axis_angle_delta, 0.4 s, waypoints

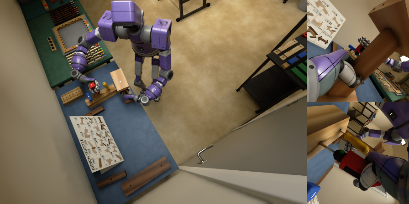R 485 -235 1005, 81 59 -4, -59 81 0, 9, tips 13 28 122, 19 57 126, 5 47 123, -12 48 121. L 376 -69 914, -69 -70 -16, -69 71 -13, 13, tips 15 -24 124, 21 -53 126, 5 -52 126, -12 -51 119. Base. Camera 864 396 2111, -34 -15 -93, -25 97 -6

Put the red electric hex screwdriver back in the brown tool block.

right position: 0.0 0.1 -2.0; rotation: -0.79 0.61 -0.04 0.3; gripper: 0.0; thumb: 0.0 -0.1 0.0; index: -0.1 0.1 0.0; middle: 0.0 0.0 0.0; ring: 0.0 0.1 0.0
left position: 0.0 0.0 -0.2; rotation: 0.41 -0.19 0.89 0.2; gripper: 0.0; thumb: 0.6 -5.2 -2.7; index: -0.4 3.8 -2.5; middle: 0.0 1.0 -0.5; ring: 0.1 0.9 -0.5
